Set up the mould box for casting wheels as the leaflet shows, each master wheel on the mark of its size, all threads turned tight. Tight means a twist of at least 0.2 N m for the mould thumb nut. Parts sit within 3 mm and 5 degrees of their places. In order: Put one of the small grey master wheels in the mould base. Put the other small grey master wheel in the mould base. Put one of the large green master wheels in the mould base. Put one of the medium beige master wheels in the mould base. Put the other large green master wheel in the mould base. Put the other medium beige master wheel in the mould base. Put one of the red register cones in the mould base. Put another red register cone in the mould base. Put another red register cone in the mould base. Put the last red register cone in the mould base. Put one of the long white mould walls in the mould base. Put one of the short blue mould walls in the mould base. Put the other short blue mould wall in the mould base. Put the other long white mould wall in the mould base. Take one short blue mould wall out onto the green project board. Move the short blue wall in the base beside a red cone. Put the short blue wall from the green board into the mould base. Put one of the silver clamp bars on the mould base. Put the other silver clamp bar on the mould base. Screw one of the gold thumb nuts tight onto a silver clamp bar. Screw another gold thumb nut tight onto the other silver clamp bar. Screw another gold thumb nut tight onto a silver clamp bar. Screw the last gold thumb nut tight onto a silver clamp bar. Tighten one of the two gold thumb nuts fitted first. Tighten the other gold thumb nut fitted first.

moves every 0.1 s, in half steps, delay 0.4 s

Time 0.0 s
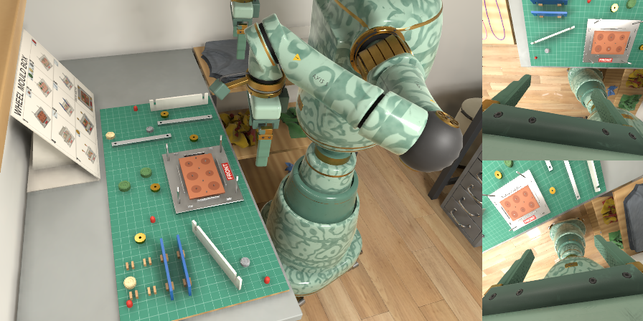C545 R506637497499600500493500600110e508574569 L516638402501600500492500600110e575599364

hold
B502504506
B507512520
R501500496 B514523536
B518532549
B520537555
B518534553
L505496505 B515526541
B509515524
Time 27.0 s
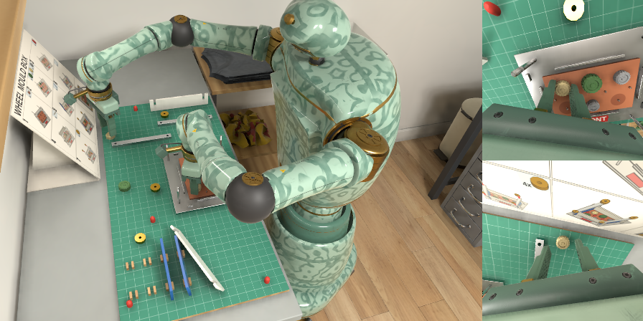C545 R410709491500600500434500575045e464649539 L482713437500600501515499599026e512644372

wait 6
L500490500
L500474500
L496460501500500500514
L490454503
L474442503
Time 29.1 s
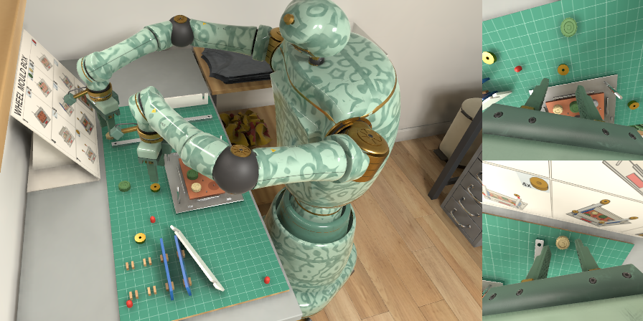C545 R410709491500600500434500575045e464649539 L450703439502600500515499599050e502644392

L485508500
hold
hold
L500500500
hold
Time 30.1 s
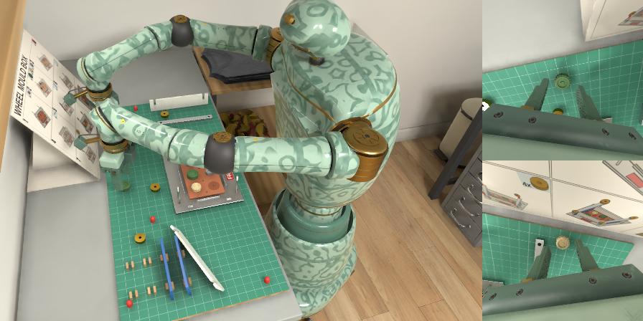C545 R410709491500600500434500575045e464649539 L432711440500600500515500599050e498653410

L502512499
L502506499500500500460
L500502500500500500460
L500500500500500500460
L500498500500500500490
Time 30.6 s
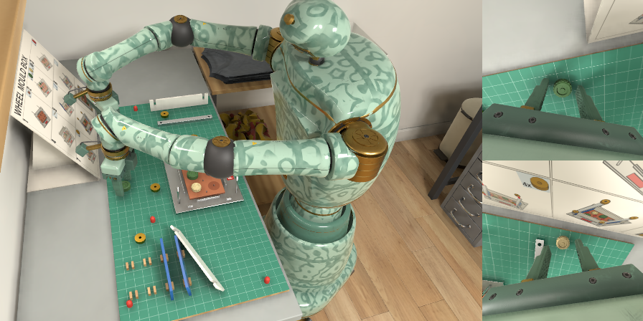C545 R410709491500600500434500575045e464649539 L432717440500600500515500599050e498656410

L502492501500500500490
L502482501500500500490
L519470501
L550462501
L581462499
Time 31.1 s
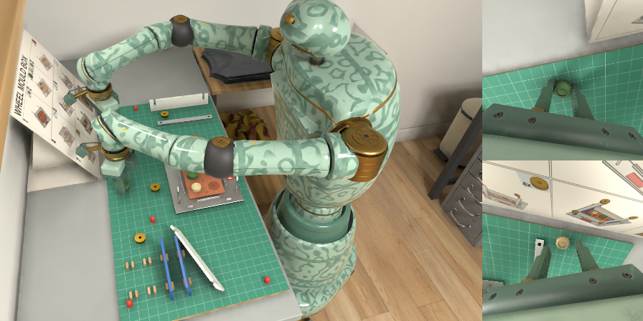C545 R410709491500600500434500575045e464649539 L432717440500600500515500599031e498656410

L606470500
L618478501
L623484502
L623486502
L625490501
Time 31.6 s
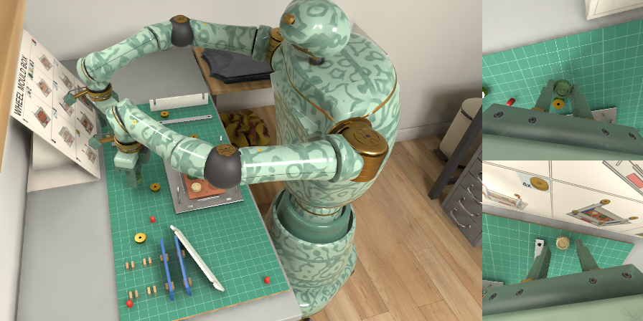C545 R410709491500600500434500575045e464649539 L446709440499600500515500599031e502648392

L623496502
L619506503
L602512503
L573518501
L544518501
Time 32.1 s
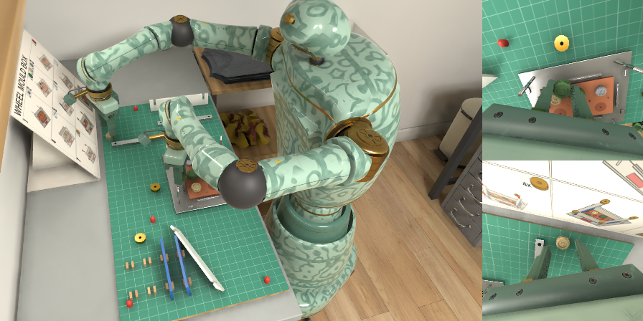C545 R410709491500600500434500575045e464649539 L478706440499600500515500599031e510640375

hold
L506502500
hold
hold
hold
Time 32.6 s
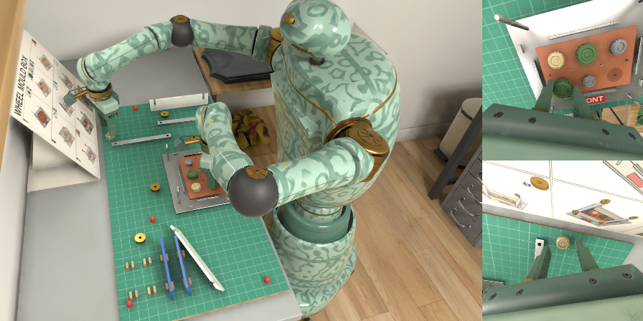C545 R410709491500600500434500575045e464649539 L494710440500600500515500599031e513640372

L502506499
L502512499
L502512499
L501510502
L501508502
L502508501
L502504499
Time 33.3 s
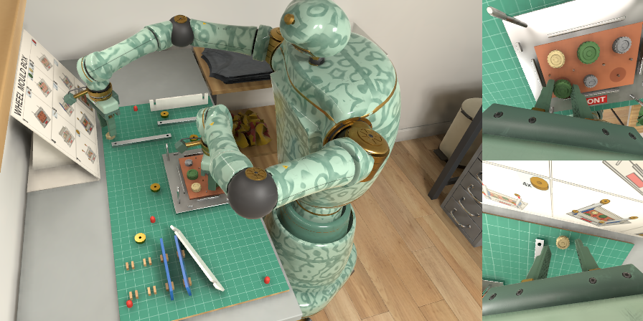C545 R410709491500600500434500575045e464649539 L494712440501600500515500599031e513641371

hold
hold
R500510500 L500500500500500500510
R501522502
R501530502502502499500
R500528500
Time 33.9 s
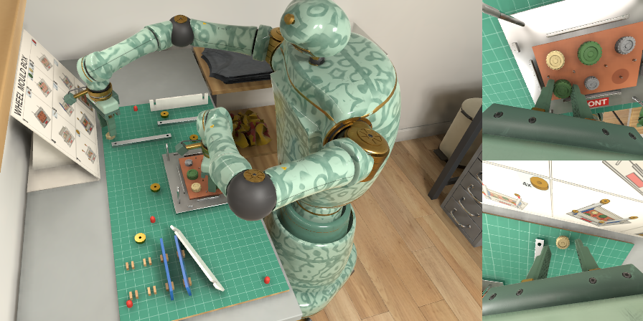C545 R410709491500600500434500575045e464649539 L494713440501600500515500599031e513642372

R502520499
R502508499498500501460 L502496501
R500500500498500501460 L502482501
R500498500500500500474 L499468498500502500500
L494470485500506500500
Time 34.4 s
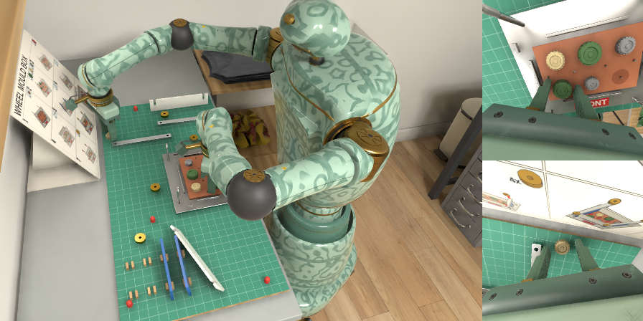C545 R410716491500600501435499576045e464653538 L494713440501600500515500599041e513642372

L485480469500512500500
L472480441500522500500
L459478416500530500482
R502488499 L451478397500538500500
R508474498 L447484388500542500500
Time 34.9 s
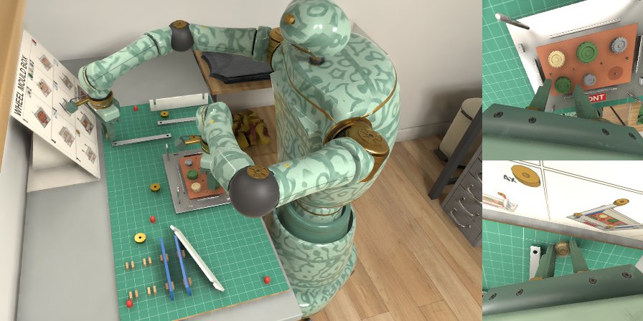C545 R410716491500600500435500576026e464653538 L493708438501600500518500598041e515639369

R536464488e506466523 L446490384498542501500
R568460477 L446496384498542501500
R593458469 L446498384499544502500
R602456464 L444500385499544502500
R606456463 L444500385498544501500
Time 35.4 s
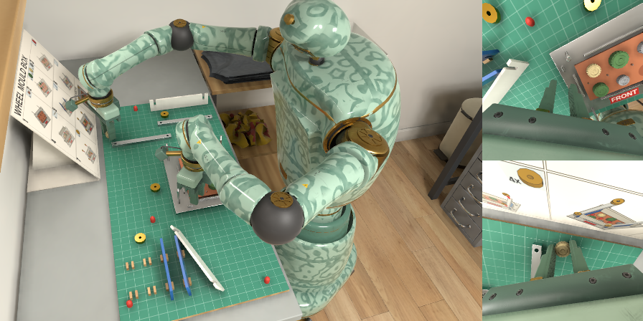C545 R411713490500600500435500576026e464650540 L481704414501600501547498588023e527644356

R608456464 L444500385498544501500
R608454462 L444502385499544502500
R607452460 L444508387499542502500
R607470460 L449522396499540502500
R608496462 L454534407498534501500
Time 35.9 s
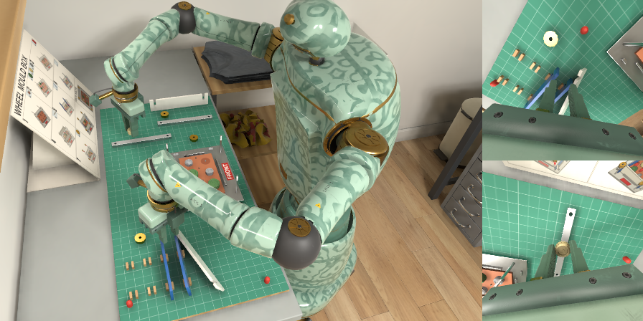C545 R435702482499600500435499576026e467639547 L466703385501600501577498563023e531651352

R606528463 L467534430496526501500
R602550464 L480522458497516503500
R598558465 L491510482499508502500
R593550469 L496502495
R572536476
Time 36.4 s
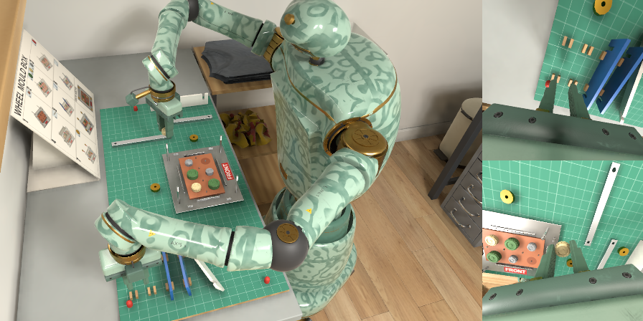C545 R462696472499600500435499576026e468630542 L453709358501600502594498533023e524658357

R546522485
R523510492
hold
hold
hold
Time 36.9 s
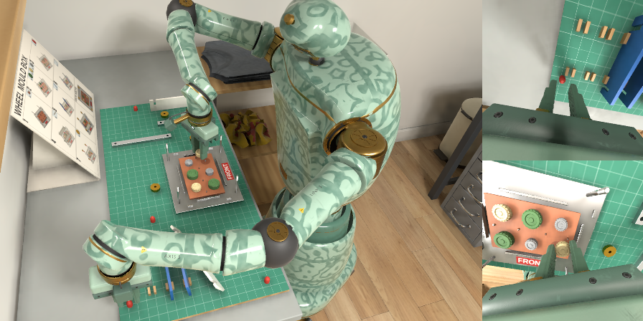C545 R484708464499600501435499576026e467633530 L451711354501600501596499528023e523659358

R501504502
R502510499
R502512499498498501500
R502510499
R501508502
R501508502
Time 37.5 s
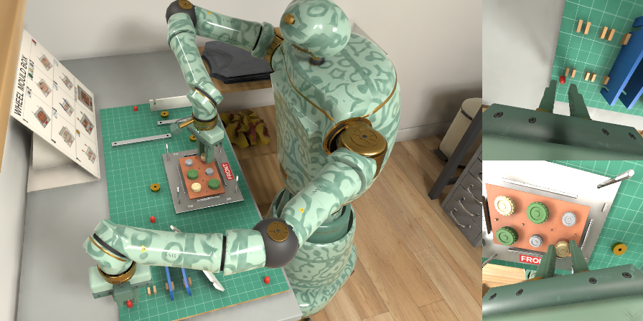C545 R486710463500600500435500576026e466634529 L451711354500600501596499528023e524659358

hold
R500502500
hold
hold
R500500500500500500510 L498508501498500501500
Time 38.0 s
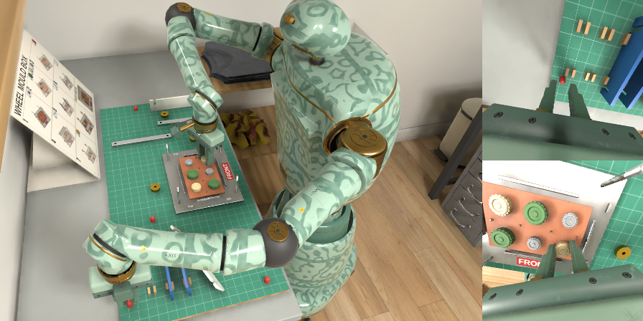C545 R486712463500600499434500575026e466636529 L451711354500600501596499528023e523659358

L498518501
L500526500
L500526500
L500520500
R502496499 L500510500498500501477
R502484499
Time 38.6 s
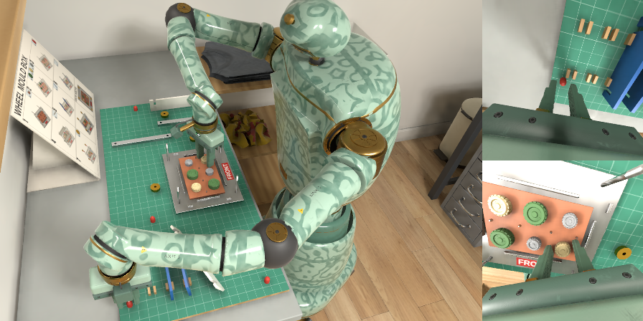C545 R486712463500600499434500575036e466636529 L451714354500600500596500528023e523660358

R499472502
R489472513 L502498501
R476480527
R452480550
R428478571502500501495 L500496500
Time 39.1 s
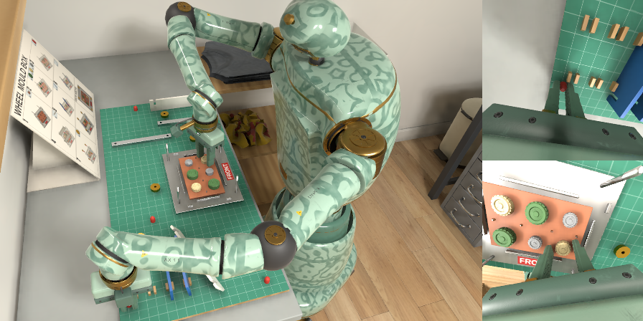C545 R485710463500600499434500575036e466634530 L451717354500600500596500528012e523662358

R416484587 L501484502
R409494593 L504470507
R408500596 L514462536500494500500
R406500596 L527458567502486499500
R406500598 L537458591502482499500
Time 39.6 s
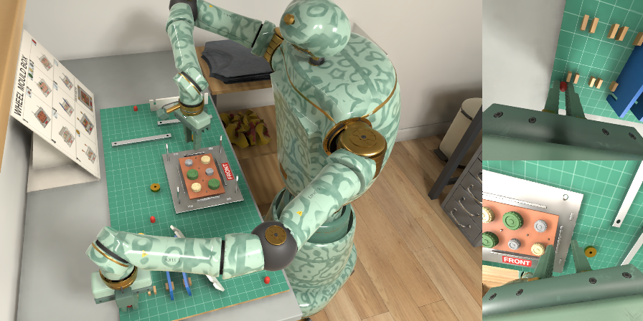C545 R471704477499600500434500575031e468633548 L451716354500600500596500528012e523661358

R406498596 L544456600502480499500
R406500596 L546464608502480499500
R408502596 L544474610501478498500
R411512591 L545484612501478498500
R419524582 L545490614501478498500
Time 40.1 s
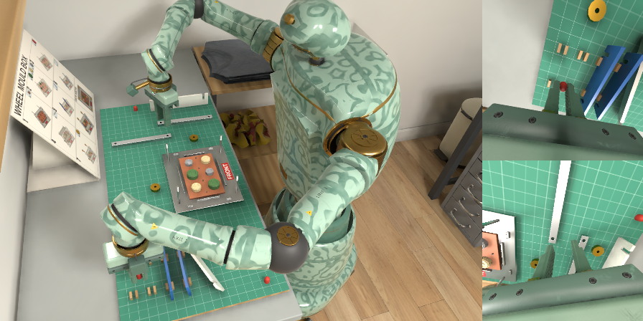C545 R447704502500600500434500575031e474640568 L458705371499600500592501539012e529656353

R440526562 L545492614501478498500
R463518539 L547492614502478499500
R482508517 L547490614502478499500
R493502506 L547490614502478499500
L545496612501478498500
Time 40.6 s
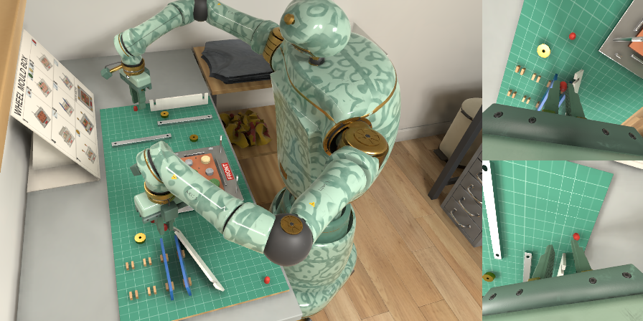C545 R426708524500600500434500575031e477646574 L469701400500600499583501556012e527649355

L544508610502480499500
L542530602502480499500
L538546593502482499500
L527542569502486499500
L518526545502492499500
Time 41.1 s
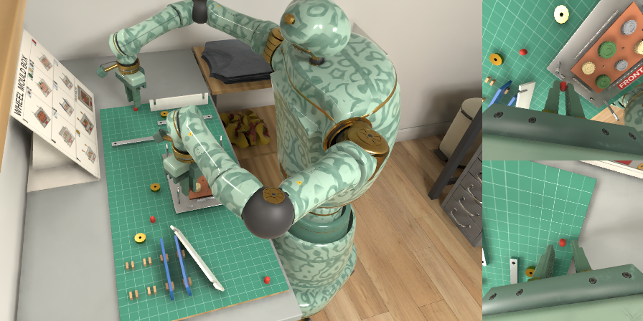C545 R423710526500600500434500575031e477647574 L481701428500600499570500571012e517642365

L510512522
hold
hold
hold
L502504501
